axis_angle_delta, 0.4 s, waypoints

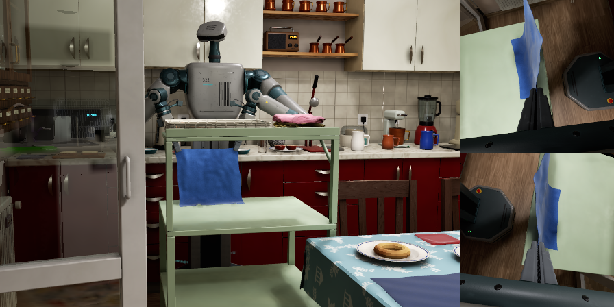R 449 -237 1038, 9 34 -94, 100 0 10, 2. L 448 34 1038, 9 -34 -94, -100 0 -9, 2. Base. Camera 2793 -467 1301, -97 20 -12, 20 98 1

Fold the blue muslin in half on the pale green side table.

right position: -2.7 0.1 5.7; rotation: 0.00 1.00 0.02 16.6; gripper: 0.1
left position: -2.7 0.2 5.8; rotation: -0.01 1.00 0.00 16.5; gripper: 0.1
base: 0.0 0.0 0.0
